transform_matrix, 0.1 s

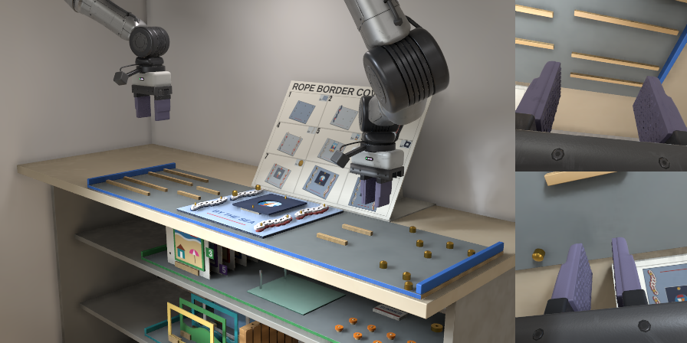R 300 -223 65, 0 0 -100, -2 100 0, 22. L 151 340 197, 0 0 -100, -2 100 0, 67. Base. Camera -747 -977 415, 67 71 -22, 72 -69 0
right matrix: -1.000 -0.018 -0.001 0.300 -0.018 1.000 0.001 -0.223 0.001 0.001 -1.000 0.065; gripper: 0.022
left matrix: -1.000 -0.018 0.003 0.151 -0.018 1.000 -0.003 0.340 -0.003 -0.003 -1.000 0.197; gripper: 0.067
base: 0.000 0.000 0.000

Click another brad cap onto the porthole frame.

right matrix: -1.000 -0.018 -0.001 0.315 -0.018 1.000 -0.002 -0.283 0.001 -0.001 -1.000 0.065
left matrix: -1.000 -0.018 0.003 0.151 -0.018 1.000 -0.002 0.339 -0.003 -0.002 -1.000 0.197
